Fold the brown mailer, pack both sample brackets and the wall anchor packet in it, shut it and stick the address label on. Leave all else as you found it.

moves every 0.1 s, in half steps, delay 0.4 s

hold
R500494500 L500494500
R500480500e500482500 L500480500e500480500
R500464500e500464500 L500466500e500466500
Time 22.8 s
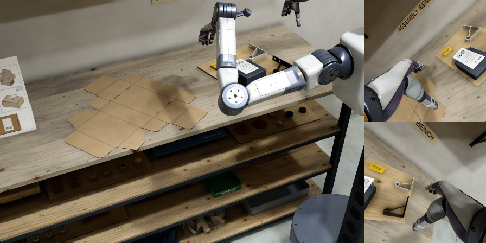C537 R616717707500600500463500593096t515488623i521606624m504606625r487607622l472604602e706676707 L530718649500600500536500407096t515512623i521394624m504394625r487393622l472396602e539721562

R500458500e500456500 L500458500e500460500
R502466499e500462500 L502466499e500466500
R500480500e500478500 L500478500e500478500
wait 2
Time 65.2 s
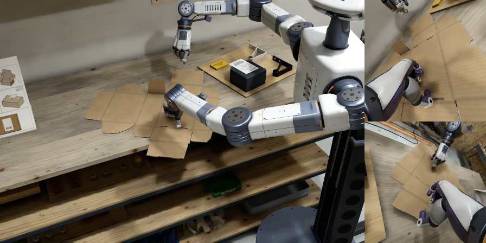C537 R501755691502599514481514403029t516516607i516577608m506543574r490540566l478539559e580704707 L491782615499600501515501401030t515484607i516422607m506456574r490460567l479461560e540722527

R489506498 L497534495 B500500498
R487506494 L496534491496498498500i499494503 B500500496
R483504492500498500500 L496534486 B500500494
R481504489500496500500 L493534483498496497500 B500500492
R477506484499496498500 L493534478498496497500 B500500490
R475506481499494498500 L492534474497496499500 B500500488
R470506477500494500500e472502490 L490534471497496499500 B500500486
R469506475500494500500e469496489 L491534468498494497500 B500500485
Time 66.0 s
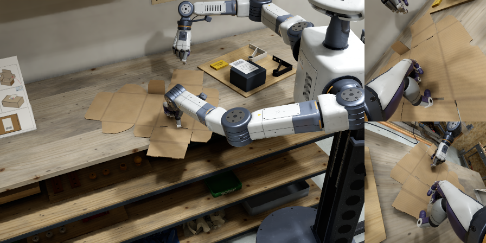C537 R501755691502599514480514403029t516516607i516577608m506543574r490540566l478539559e580704707 L491782615499600501514501401030t515484607i516422607m506456574r490460567l479461560e539722526

R467506472499494498500e467504486 L489534466498492497500 B500500484
R465506468499492498500e466508484 L489534462498492497500 B500500482
R462508465500492500500 L488534460499492498500i499495504 B500500480
R460504464500492500500 L487534458497492499500 B500500479
R458506463500492500500 L487536456496492498500 B500500478
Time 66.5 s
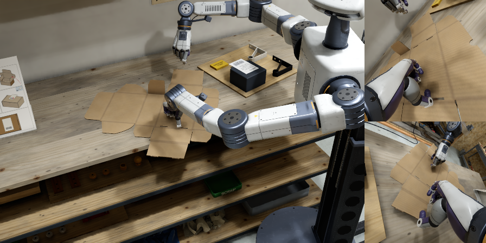C537 R501755691502599514480514403029t516516607i516577608m506543574r490540566l478539559e580705708 L491782615499600501514501401030t515484607i516422607m506456574r490460567l479461560e536722524

R457506461500490500500 L486536454498492497500e502506460 B500500478
R456506460499490498500 L487536451498492497500 B500500477
R454506456499490498500 L486536450498490497500 B500500476
R454506456500490500500 L486536450498490497500t499500501 B500500476
R454506456500490500500 L486536450498490497500i498493503 B500500476
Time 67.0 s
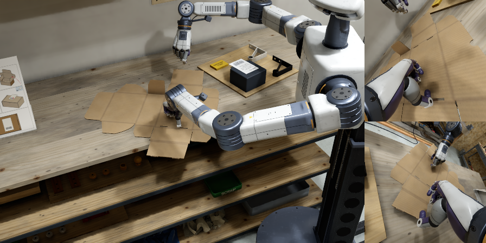C537 R501755692502599514480514403029t516516607i516577608m506543574r490540566l478539559e581707707 L491782615499600501515501401030t515485607i516423608m506456574r490460567l479461560e532722521

R454506456500490500500 L486536450496490498500 B500500475
R454506456499490498500 L486536450496490498500t499499501 B500500475
R453506459499490498500 L487536451499492498500 B500500476
R455506461500492500500 L488536453499492498500e504506459 B500500476
R456506460500492500500 L486536454498492497500 B500500477
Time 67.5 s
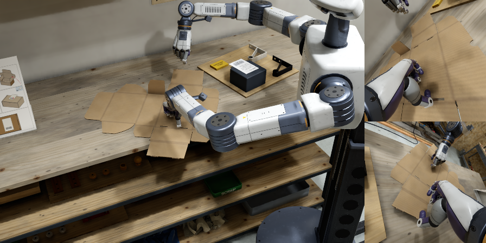C537 R501755691502599514480514403029t516516607i516577608m506543574r490540566l478539559e580708706 L491782615499600501515501401030t515485607i516422608m506456574r490460567l479461560e527720518

R457508461500490500500e459492474 L487536456496492498500 B500500477
R458508463499490498500e458492473 L487536458498492497500 B500500478
R460506464499492498500 L488536460498492497500 B500500479
R462506468500492500500 L490536463498492497500i498493502 B500500481
R464506471500492500500 L489536466496494498500 B500500482
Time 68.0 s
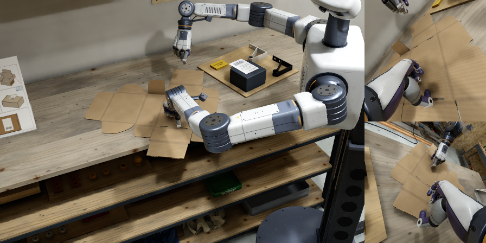C537 R501755692502599513480514403029t516516607i516577608m506543574r490540566l478539559e580709703 L491782615499600501514502401030t515484607i516422608m506456574r490460567l479461560e521719516

R468506473500494500500 L491536468496494498500 B500500483
R469506475499494498500 L491534472498494497500i499492502 B500500485
R471508478499494498500 L493534476498496497500 B500500486
R473508482 L493534478498496497500 B500500488
R477506487502496499500 L495534482i499494503 B500500490
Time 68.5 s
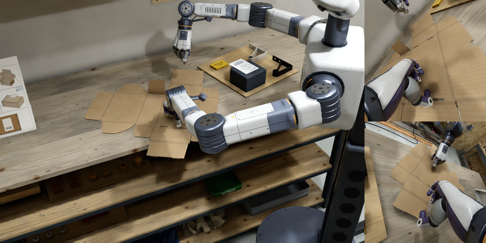C537 R501755692502599514480514403029t516516607i516577608m506543574r490540566l478539559e580708701 L491782615499600501514501401029t514484607i516423608m506456574r490460567l479461560e518718515

R481506489 L496534486499498498500 B500500492
R483506492500498500500 L498534489499498498500 B500500494
R488506496 L498534494t500499501i499495503e502506499 B500500496
R490506499 L499534498 B500500498
hold
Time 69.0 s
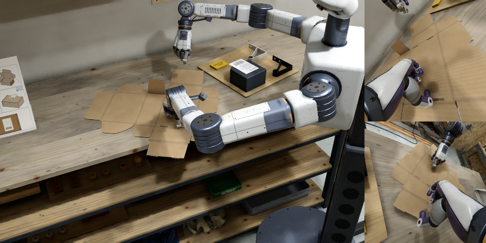C537 R501755692502599514480514403029t516516607i516577608m506543574r490540566l478539559e580708698 L491782615499600501514501401030t514484607i516421607m506456574r490460567l479461560e515718515

hold
R532512483487500502500 L495508503499500498500i499496503
R570518461475500502500 L493514504
R593522452469500504500 L493518504
R590522447470500506500e600532546 L499522498t501499501i500501501r500500499
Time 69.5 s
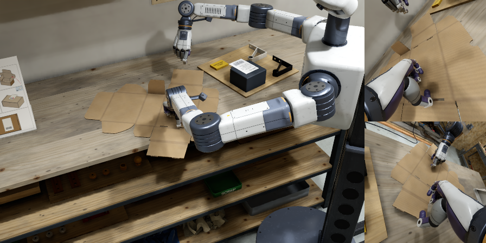C537 R501755692502599514479514403029t516516607i516577608m506543574r490540566l478539559e580708698 L491782615499600501514501401030t514484607i516421607m506456574r490460567l479461560e515717514

R572540445476500504500e580528531 L498526497t502496500i501504499m500500498r500500497l500499498
R547560445482498502500 L498532497496500498500t502494499i501507498m500500497l500500497
R525576447 L498534497495500496500t502493499m500500497r500500497l501500497
R512578456 L499536498t501496500i500502500m500500497r500500497l501500497
R502568474 L498536501t501499501i500498501m500500497r500500497
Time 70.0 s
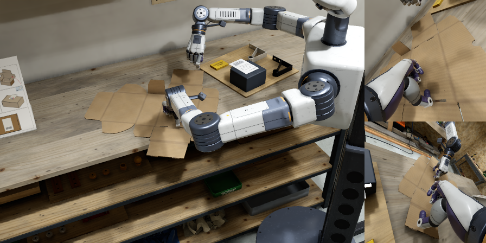C537 R517759682498600496479496402029t516516607i516577608m506543574r490540566l478539559e599715708 L490782616498600502514502401029t514484607i516422608m506456574r490460566l479461560e515717514

R497556492 Lt501500501m500500497r500500497l500500498
R494548502 Lt500501501i499497501m500500497r500499498l500499499
R494546502499500498500 Lt500502501i499496502m500500499r500499499
R492530496 Lm500500501r500499501l500500501
R492514488 Lm500500502r500500502l500500502
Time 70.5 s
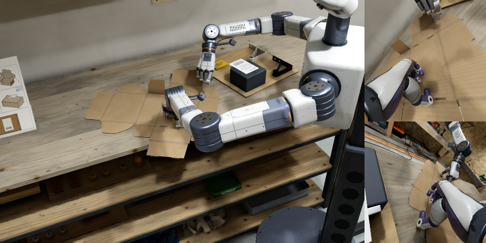C537 R525775669497599488480488403029t516516607i516577608m506543574r490540566l478539559e607724709 L490783615499600500515500401024t515481606i517428606m506456570r490460562l479461555e515717515

R492510484e494498499 Lm500500503r500500502
R492510484 Lr500500502l500500502
R492510488 Lt500502501m500500502r500500502
Li499496502
Lm500500501l501501501
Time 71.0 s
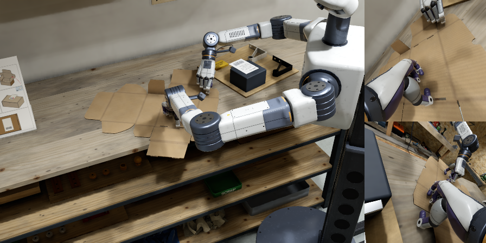C537 R525782668497599489480488403029t516516607i516577608m506543574r490540566l478539559e606727708 L490783615499600500515500401025t516481606i517427606m506456569r490459561l479460555e515717515

Rt500501500 Lm500500501r500500501
R493506497
R494502499t500502500 Lm500500501
R493496497501500497500
R494490494505500497500
R493482490512500497500t500502499 Ll500500501
R491478487519500497500t500503498
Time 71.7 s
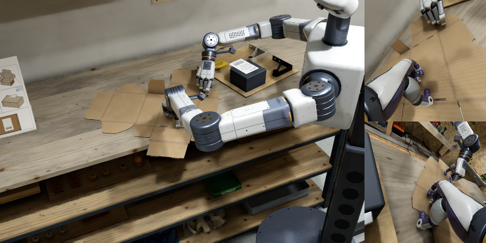C537 R525782666497599489480489403030t516515607i516577608m506543574r490540566l478539559e605726708 L490783615499600500515500401025t515482606i517427606m506456572r490459564l479461558e515717515

R491476482523500494500
R491476475524500493500
R490478471524500493500t499504498
R491482472521498496500t499505497
R495490503502498499500
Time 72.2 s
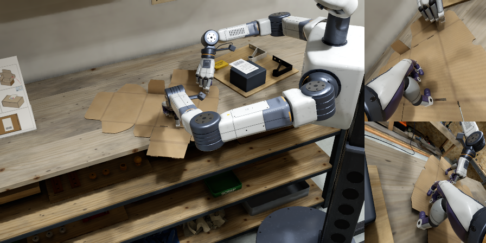C537 R525778665500600500479500402031t516514608i516577608m506543574r490540566l478539559e604723708 L490783615499600499515500401026t515482606i517426606m506456573r490459564l479461559e515717515

R500502536481500501500
R502538549469500504500e535520510
R501566538467500505500t500498501
R495560503472500504500t501497501
R489530476479500504500
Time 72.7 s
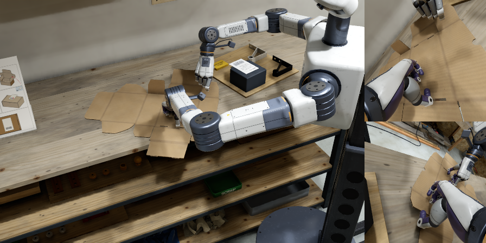C537 R524772663502599512480512403027t516518606i516577608m506543574r490540566l478539559e600719708 L490783615499600500515500401026t515482606i517426606m506456573r490459565l479461559e515717515

R488496472489500502500
R490474478
R488456472t500499500
R487454456
R483462439e478486496
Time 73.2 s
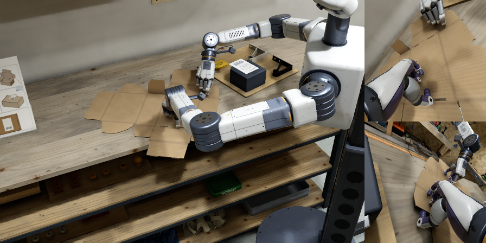C537 R525782664498599489480488403028t516517607i516577608m506543574r490540566l478539559e605726708 L490783615499600500515500401026t515482606i517426606m506456573r490459565l479461559e515717515

R481478428e472492490
R482498426t499500500e468504485
R482516426e468512481
R482536437
R484548451
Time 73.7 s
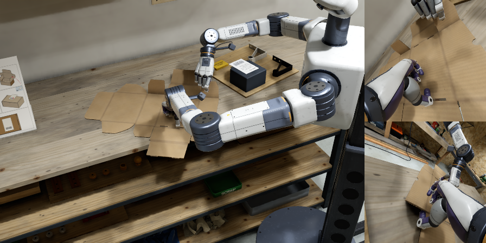C537 R523771653498599489480488403029t516516607i516577608m506543574r490540566l478539559e602723707 L490783615499600500515500401026t515482606i517426606m506456573r490459565l479461559e515717515

R489554466
R491550479
R493532493
R494520499
hold
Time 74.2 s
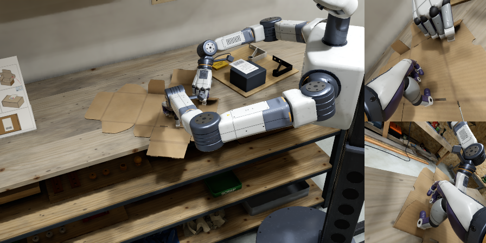C537 R520777636498599489480488403030t515516607i516577608m506543574r490540566l478539559e594726703 L490783615499600500515500401026t515482606i517426606m506456573r490459565l479461559e515717515

R494514502t501500500
R497486514
R500452529
R499428549e519462526
R499432560e521462524
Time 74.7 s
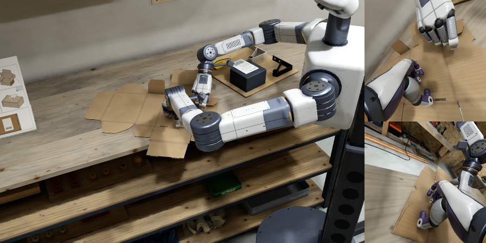C537 R519780634497599489480489403029t515516607i516577608m506543574r490540566l478539559e593729701 L490783615499600500515500401026t515482606i517426606m506456573r490459565l479461559e515717515

R483434564e507466514
R459440558e484468501
R430460539505500497500
R408484521512500497500
R395508505517500496500
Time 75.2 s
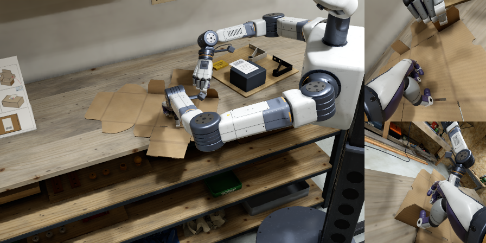C537 R520765644497599489480488403029t516516607i516577608m506543574r490540566l478539559e597723705 L490783615499600500515500401026t515482606i517426606m506456573r490459565l479461559e515717515

R401530496514500496500
R424560491511500498500
R450580490506500498500
R475562495e482516476
R487530499
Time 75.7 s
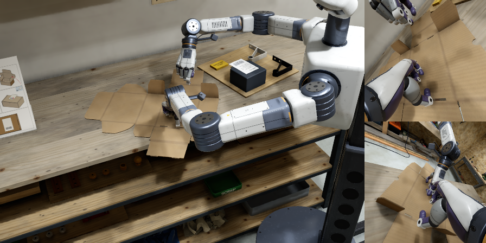C537 R502759651499600496480496402029t516516607i516577608m506543574r490540566l478539559e583717699 L490783615499600500515500401026t515482606i517426606m506456573r490459565l479461559e515717515

R492508503501500502500
hold
hold
hold
hold
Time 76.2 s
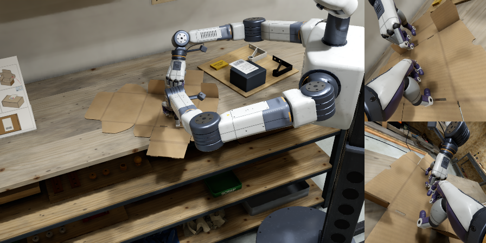C537 R494770649500600500480500402029t516516607i516577608m506543574r490540566l478539559e573719689 L490783615499600500515500401026t515482606i517426606m506456573r490459565l479461559e515717515

R491506501
hold
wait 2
R494526502 L499496498
R494548502 L501458494501502497500
R496554501 L511436476508508497500
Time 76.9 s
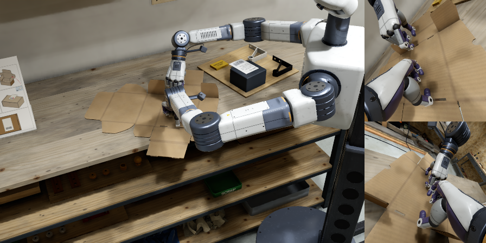C537 R493770649500600500480500402029t516516607i516577608m506543574r490540566l478539559e573719688 L490783615499600500515500401026t515482606i517426606m506456573r490459565l479461559e515717515

R501540497 L526436449513514498500t501501500i500499500m500500502r500501502l500500501e511476426
R502530496 L540460423517522501500
R501526497 L545480412520526501500t500501500
R498526501 L547496411522528497500
R498524501 L550504413522526497500
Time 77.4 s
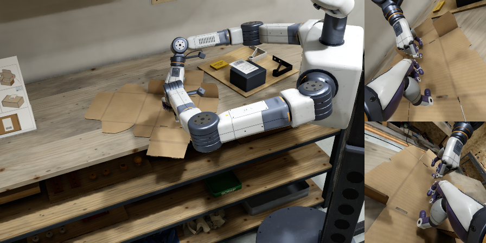C537 R492779649501600500480500402029t516516607i516577608m506543574r490540566l478539559e573723687 L491774612501600502511502401028t516483607i516423608m506456573r490459565l479461559e515714511

R501528502 L558520425525518498500
R501536502 L561536440527510497500
R500538500t499499501 L538530467517504496500
Ri500500501 L511516491
Rt499498501 L495506503501500497500
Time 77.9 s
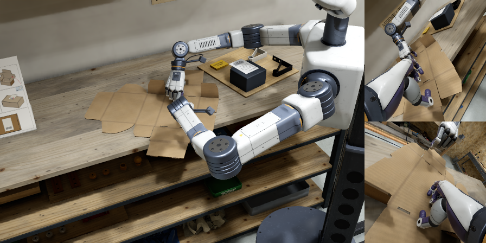C537 R492782649500600500480500402029t517517607i516578607m506543574r490540566l478539559e573725686 L503770591502598521489521403030t516484607i516422608m506456575r491460566l479461560e524717485

hold
hold
Rt498498501 L493528497511500498500
L492550496521500496500
Ri500501502 L492560498521500496500e522546497
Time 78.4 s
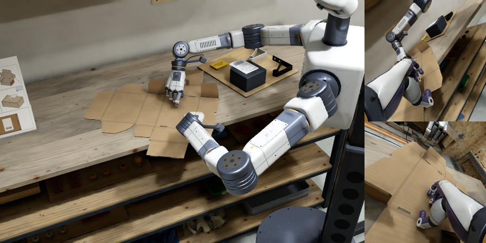C537 R492782649499600501479500402029t517517607i516578607m506543574r490540566l478539559e572725685 L511774585504595531487531406030t516484607i516422608m506456575r491460566l479461560e533721474

L493552507513500498500
R501538502 L496532527504500499500
Ri499502502 L499512542497500499500
Rt497498501 L500494536484500501500
L497482521471500503500
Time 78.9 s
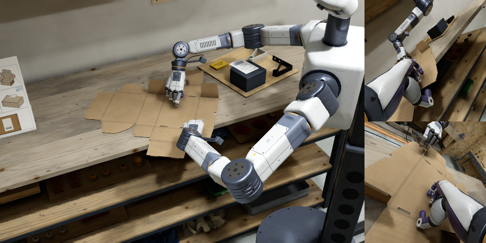C537 R492782648499600501479501402029t517516607i516577607m506543574r490540566l478539559e572725685 L511782585506591542488542410030t516484607i516422608m506456575r491460566l479461560e537728473

L494468513464500504500
Ri499503502 L495458518464500504500e452426537
L497452536471498503500
L499452553479498502500
L504464567488500501500
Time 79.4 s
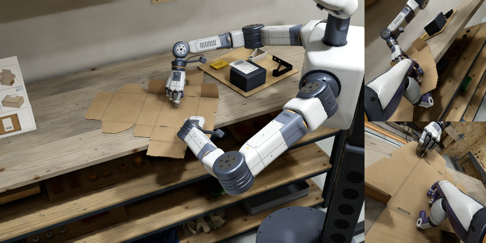C537 R492782648499600501479500402029t516516607i516577607m506543574r490540566l478539559e573726685 L512782591504595530487530406030t516484607i516422608m506456575r491460566l479461560e531726479

L505478576
L506498578
Ri499504502 L506516578t500499499e478504568
L504536567
L501548555
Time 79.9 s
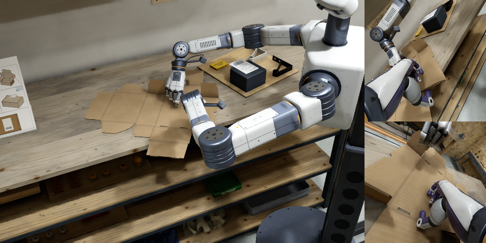C537 R492782648499600501479500402029t516516607i516577607m506543574r490540566l478539559e573725685 L513771602501599512487512402030t516484607i516422608m506456575r491460566l479461560e520713492

Rt496498501 L499554539
L498548526
L496532512
Ri499505503 L495522503
hold
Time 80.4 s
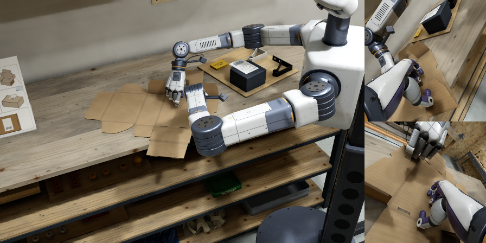C537 R492782648499600501479500402029t516516607i516577607m506543574r490540566l478539559e573725685 L516777618502599511487512402029t516483607i516422608m506456575r491460566l479461560e516716508

L494516502
Rt498498500 L492482488t500502501
L489446469e501464458
L483422446
L479424432
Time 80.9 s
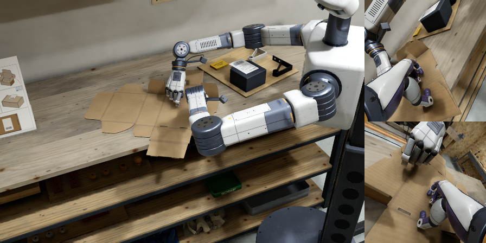C537 R492782648499600501479500402029t515516607i516577607m506543574r490540566l478539559e573726685 L516779620501599512487512402028t516482606i516422608m506456575r491460566l479461560e515718512

L465442425
L444462427
Rt498498501 L418486439
L397506453
Rt499498501i499505503 L386518463e499510506
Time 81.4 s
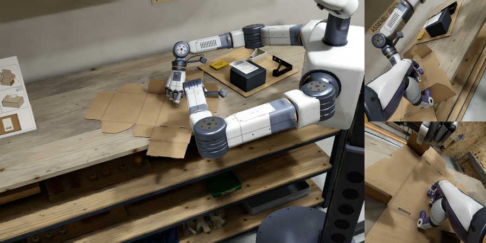C537 R492782648499600500479500402029t515516607i516578607m506543574r490540566l478539559e573726686 L514764608501599512487512402030t516484607i516422608m506456575r491460566l479461560e517711500

L387522467499498498500e494508516
L385526478499490498500
L386532492500482500500
Ri499506503 L385540504498474501500
L386544513498470501500
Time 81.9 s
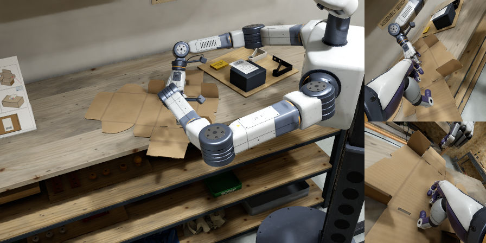C537 R492782648499600500479500402029t516516607i516578607m506543574r490540566l478539559e573726686 L492762594502599512487512402030t516484607i516422608m506456575r491460566l479461560e520711492

L387544518498468501500e482512570
L393542516498470501500e486510572
L428530512498480501500
hold
L491506504501498502500
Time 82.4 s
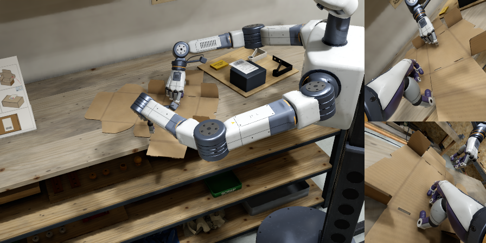C537 R492782648499600500480500402029t516516607i516578607m506543574r490540566l478539559e573726685 L464770593500599512506512401030t516484607i516422608m506456575r491460566l479461560e517715502

hold
hold
Ri498506503 L493524504
L495542503
L495552503
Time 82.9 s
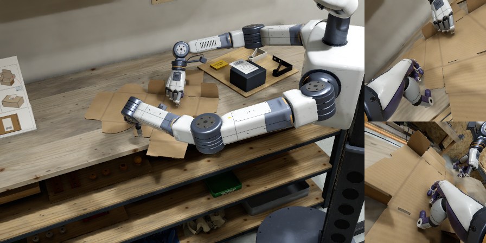C537 R492782648499600500480500402029t516516607i516578607m506543574r490540566l478539559e573725685 L453774594498599512517512402030t516484607i516422608m506456575r491460566l479461560e515717513

L492546503
Rt499498500 L495530511
L497516517
L497510521
L497510521t500499500
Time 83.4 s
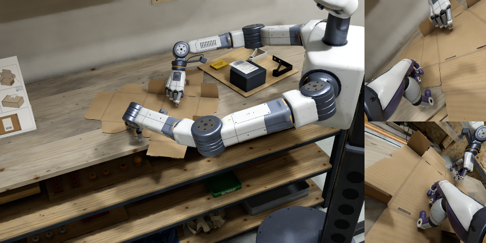C537 R492782648499600500480500402029t516516607i516578607m506543574r490540566l478539559e573726685 L453781594498599512517512402030t516484607i516422608m506456575r491460566l479461560e516720514

Ri498507503 L496510515
hold
Lt501498499
Rt500497501
L495506511
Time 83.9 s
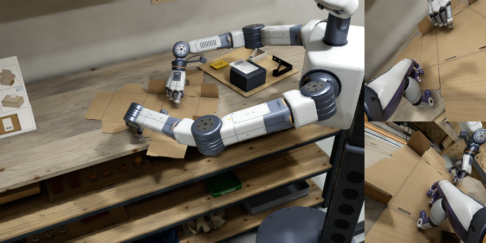C537 R492782648499600500480500402029t515516607i516578607m506543574r490540566l478539559e573726685 L454782597498599512518512402031t515485607i516422608m506456575r491460566l479461560e516722516

L498502511t501497499
L496496512496500498500
L497488514492500498500
Rt500498501 L496482519486500497500t501497498
L498478523482500495500e488460532
L499478527477500494500
L499478532474500493500t502496498
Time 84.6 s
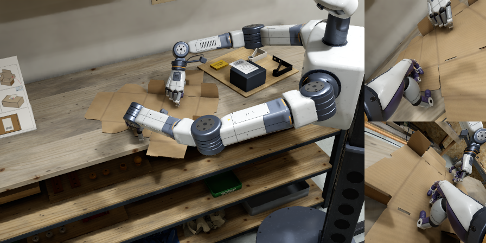C537 R492782648499600500480500402030t516516607i516578607m506543574r490540566l478539559e573726685 L454782597498599511517511402031t515485608i516422608m506456575r491460566l479461560e516721517

L501480538474500493500
L499484534478498496500
L495492503496498498500t503496498
L491508468516500502500
Rt499498501 L489542455529500504500t502499499
